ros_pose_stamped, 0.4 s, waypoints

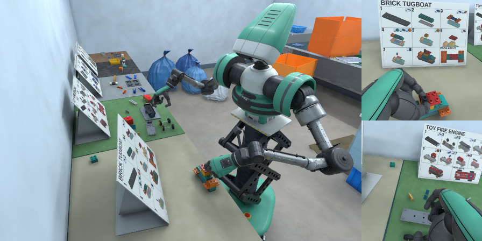R 430 -352 148, 21 37 -90, 85 -52 -2, 30, tips 16 15 107, 16 78 108, 6 44 74, -10 40 66, -21 39 59. L 466 150 96, -8 -62 -78, -99 14 -1, 3, tips 16 -34 124, 16 -60 125, 7 -45 63, -10 -43 56, -22 -42 51. Base. Camera 955 680 754, -46 -72 -51, -84 54 0
right_pose: {position: {x: 0.4296, y: -0.3518, z: 0.1480}, orientation: {x: -0.852, y: -0.476, z: -0.185, w: 0.116}}
right_gripper: {position: 0.0302}
right_thumb: {thumb_x: 0.0156, thumb_y: 0.0155, thumb_z: 0.1073}
right_index: {index_x: 0.0159, index_y: 0.0777, index_z: 0.1079}
right_middle: {middle_x: 0.0063, middle_y: 0.0435, middle_z: 0.0739}
right_ring: {ring_x: -0.0098, ring_y: 0.0398, ring_z: 0.0660}
right_little: {little_x: -0.0211, little_y: 0.0386, little_z: 0.0594}
left_pose: {position: {x: 0.4659, y: 0.1499, z: 0.0963}, orientation: {x: 0.619, y: -0.713, z: 0.220, w: 0.246}}
left_gripper: {position: 0.0027}
left_thumb: {thumb_x: 0.0156, thumb_y: -0.0345, thumb_z: 0.1242}
left_index: {index_x: 0.0157, index_y: -0.0597, index_z: 0.1253}
left_middle: {middle_x: 0.0065, middle_y: -0.0447, middle_z: 0.0625}
left_ring: {ring_x: -0.0104, ring_y: -0.0429, ring_z: 0.0556}
left_little: {little_x: -0.0220, little_y: -0.0415, little_z: 0.0512}
base: {forward: 0.0000, left: 0.0000, turn_left: 0.000}

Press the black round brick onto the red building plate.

right_pose: {position: {x: 0.4299, y: -0.3517, z: 0.1479}, orientation: {x: -0.852, y: -0.476, z: -0.185, w: 0.116}}
right_gripper: {position: 0.0303}
right_thumb: {thumb_x: 0.0156, thumb_y: 0.0150, thumb_z: 0.1073}
right_index: {index_x: 0.0162, index_y: 0.0779, index_z: 0.1079}
right_middle: {middle_x: 0.0063, middle_y: 0.0436, middle_z: 0.0739}
right_ring: {ring_x: -0.0099, ring_y: 0.0398, ring_z: 0.0660}
right_little: {little_x: -0.0209, little_y: 0.0386, little_z: 0.0593}
left_pose: {position: {x: 0.4656, y: 0.1500, z: 0.0928}, orientation: {x: 0.619, y: -0.713, z: 0.219, w: 0.246}}
left_gripper: {position: 0.0001}
left_thumb: {thumb_x: 0.0162, thumb_y: -0.0485, thumb_z: 0.1195}
left_index: {index_x: 0.0179, index_y: -0.0463, index_z: 0.1207}
left_middle: {middle_x: 0.0064, middle_y: -0.0450, middle_z: 0.0633}
left_ring: {ring_x: -0.0107, ring_y: -0.0432, ring_z: 0.0551}
left_little: {little_x: -0.0215, little_y: -0.0415, little_z: 0.0513}
base: {forward: 0.0002, left: 0.0001, turn_left: 0.000}
